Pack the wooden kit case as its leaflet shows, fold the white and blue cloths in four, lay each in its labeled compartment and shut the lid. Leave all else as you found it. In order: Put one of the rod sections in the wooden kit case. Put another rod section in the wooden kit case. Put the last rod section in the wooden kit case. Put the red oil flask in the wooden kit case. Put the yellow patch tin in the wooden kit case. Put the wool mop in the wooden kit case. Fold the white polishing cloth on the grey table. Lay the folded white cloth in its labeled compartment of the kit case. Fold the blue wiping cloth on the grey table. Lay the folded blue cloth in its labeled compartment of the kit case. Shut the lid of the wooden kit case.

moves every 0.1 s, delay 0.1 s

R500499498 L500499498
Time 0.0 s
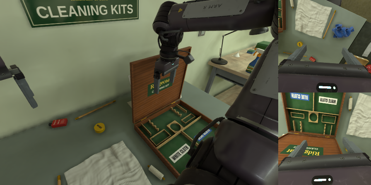C535 R530579376500600500431500427110e570500311 L430548299500600500431500427110e448483212 E452535

E510502
E534507
E568515
E599522
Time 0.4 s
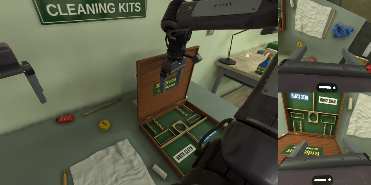C536 R548579371500600500423500436110e579500302 L439547307500600500423500436110e447482218 E460537

L500500498 E620527
E626528
E615525
E588519
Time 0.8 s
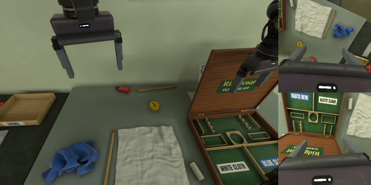C543 R612577329500600500401500483110e604497253 L486545328500600500401500483110e448480248 E489544

E553511
hold
hold
hold
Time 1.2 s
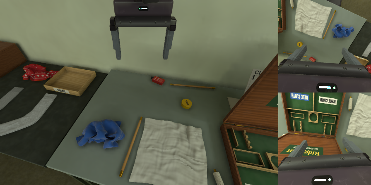C545 R628576308500600500400500501110e607497235 L503544329500600500400500502110e452480257 E500546

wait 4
R499500498
R500503497501500501500
R501506495501499502500
R501510493501498504500
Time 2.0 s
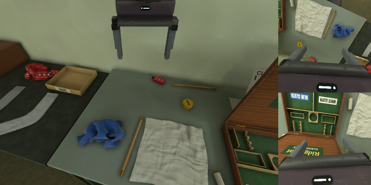C545 R628577307499600501400499502110e608498233 L504544329500600500400500502110e452480257 E500546

R500514492502498505500
R499518491502498506500e516518491
R497522491503496507500e518522491
R493527492503495508500e518525491
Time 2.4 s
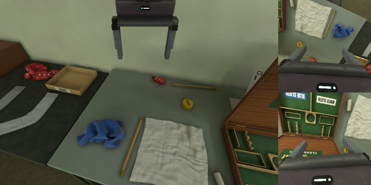C545 R628584304491600503400491498110e614505228 L504544329500600500400500502110e452480258 E500546

R488530494503494509500e519529492
R482533496504492510500e519533494
R475536499505489511500e519536496
R467537503505487512500e519540500
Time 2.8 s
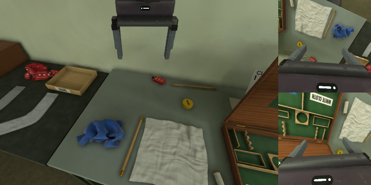C545 R622599302476597507404477486110e622519224 L504544329500600500400500502110e451479258 E500546

R458536507506486512500e517543505
R450535510507483512500e515545510
R441531512508480511500e512545517
R433526514509478511500e509545523
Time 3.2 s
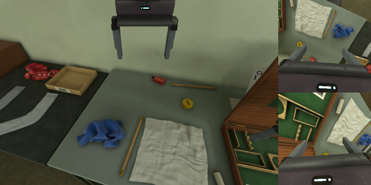C545 R603615307456590508416463460110e628538228 L504544329500600500400500502110e451480258 E500546

R426521514510476510500e505543530
R422514513511474509500e501539536
R419508510512472508500e497533540
R419503505513470506500e492527546
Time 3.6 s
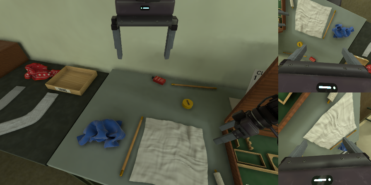C545 R570624314442581501444461427110e629556243 L504545329500600500400500502110e451480258 E500546

R420498501514469505500e488518550
R424497494514469503500e484511549
R431495489515468501500e480504549
R438495484516468499500e476498550
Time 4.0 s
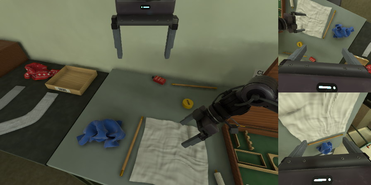C545 R536623314440579489488478403110e623560265 L504544329500600500400500502110e452479257 E500546

R447496481516468498500e474489547
R456498478515469496500e471483545
R466501478515470494500e469479540
R475504479515472493500e470475534
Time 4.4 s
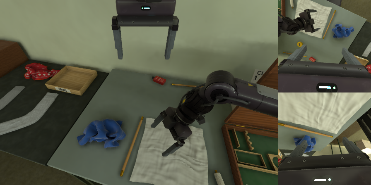C545 R514623306452586481536500407110e611554285 L504545329500600500400500502110e452479257 E500546

R484506481514473492500e469472529
R493507484513475491500e470471523
R499508487512477491500e471470518
R504509490511479490500e471471515
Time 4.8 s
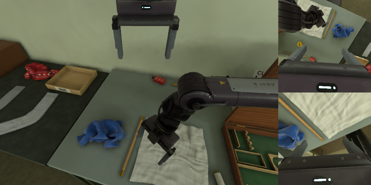C545 R509625298471594484571510430110e598541296 L504544329500600500400500502110e452479257 E500546

R507507494510481490500e472471511
R509507497508484491500e475475507
R511506499508487491500e478479505
R511504500507489492500e481482503
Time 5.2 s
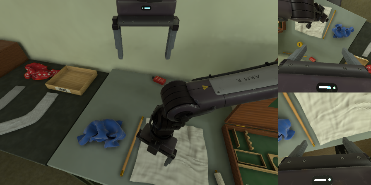C545 R513629297489599492588506453110e587530299 L504544329500600500400500502110e453479257 E500546

R510503500505491494500e485485501
R508501501504493495500e488488500
R506501501503495496500e491491500
hold
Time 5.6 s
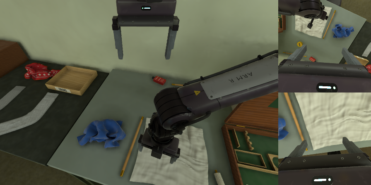C545 R517630297499600499594501465110e581524300 L504544329500600500400500502110e452480257 E500546

R500499499501499499500
R500499499
R500499499500500500500
hold
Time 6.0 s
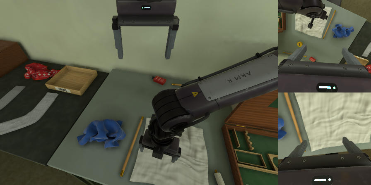C545 R518631297500600500594500467110e581523300 L504544329500600500400500502110e452480257 E500546

L499500499500499500460
L497502499500496500460
L494504499500492500460
L491507500500488500500
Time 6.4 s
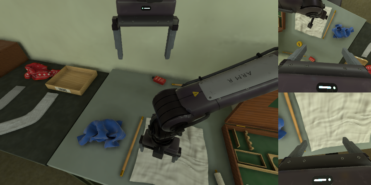C545 R518630297500600500594500467110e581523300 L503545329500600500400500498110e452480258 E500546

L489510500500484500500
L488511500500482500460
L488511500500482500460
L488511501501482500466
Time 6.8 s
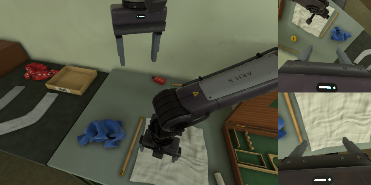C545 R518630297500600500594500467110e581523300 L499549330500600499404500473070e448480260 E500546

L488511500501482500500
L488511500500482500500
L488511500500482500500e490504514
L488511501500482500500e487506518
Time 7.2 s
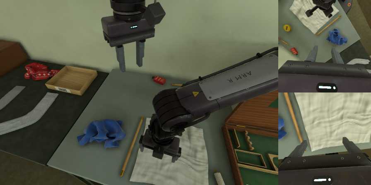C545 R518630297500600500594500467110e581523300 L494555331500600500415500448036e443481263 E500546

L488511501500482500500e486509520
R499500499 L488511500500482500500e485511521
L488511500500482500500e484512521
L488511500500482500500e485512519
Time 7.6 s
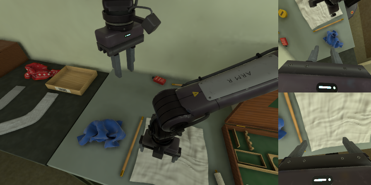C545 R517631297500600500594500467110e581523300 L489560332500600500433500426036e435485272 E500546

L489511500500482500500e488510515
L489511500500482500500
L489511500500482500500
L489511500500483501500
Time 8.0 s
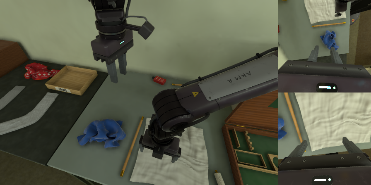C545 R517631297500600500594500467110e581524300 L484565332500600500456500410036e429489276 E500546

L489510501500483500500
L489511501500482500500
L488511500501482500500
L488511500500482500500e492505503
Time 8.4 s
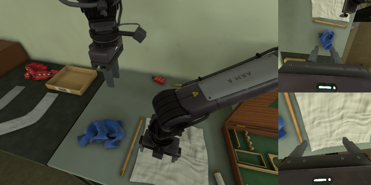C545 R517631297500600500594500467110e581523300 L479570333500600499482499402036e424492279 E500546

L489511500500482500500
L489511500500482500500
R500499500500500500460 L489511501500482500500
R496500508500500500460 L489511501500482500500
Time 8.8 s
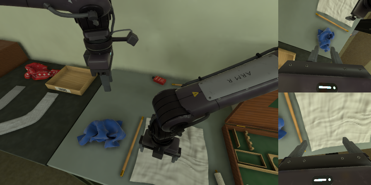C545 R517631297500600500594500467110e581523300 L474575334500600499510499401036e419495281 E500546

R490500518500500500460 L489511500500482501500
R484501530 L488511501500482501500
R479501539500500500460 L489510501501482500500
R477501543500500500460 L489511500501482500500
